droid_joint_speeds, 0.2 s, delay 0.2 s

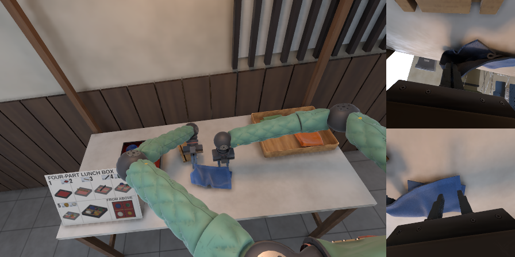R joints 78 2 -103 87 -102 76 -92, 662 254 880, -1 -1 -100, 0 -100 1, 33. L joints 78 47 -111 77 115 -107 30, 675 413 865, -82 0 -58, 0 -100 0, 3. Torso joints 798. Base. Camera 46 353 1878, 67 4 -74, -6 -99 -10

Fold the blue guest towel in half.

[-0.10, -0.01, -0.07, -0.15, -0.08, -0.12, -0.09, 0.70, -0.04, -0.04, 0.02, -0.03, 0.03, -0.01, -0.01, 1.00, 0.000, 0.000, 0.000, 0.00]
